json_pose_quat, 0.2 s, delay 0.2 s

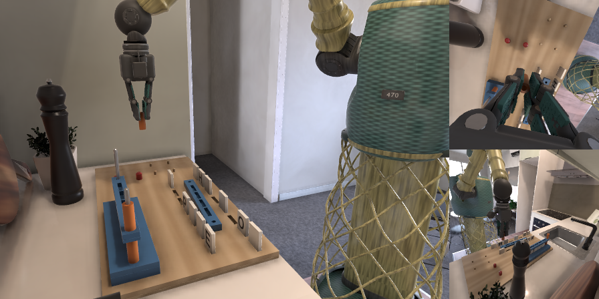R 736 -495 232, -1 0 -100, -88 47 0, 12. Base. Camera 1230 187 381, -74 -60 -30, -63 78 0
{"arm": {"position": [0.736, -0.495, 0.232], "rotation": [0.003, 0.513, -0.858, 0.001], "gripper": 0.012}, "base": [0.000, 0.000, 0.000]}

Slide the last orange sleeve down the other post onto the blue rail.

{"arm": {"position": [0.825, -0.444, 0.245], "rotation": [0.001, 0.513, -0.858, 0.001], "gripper": 0.000}}
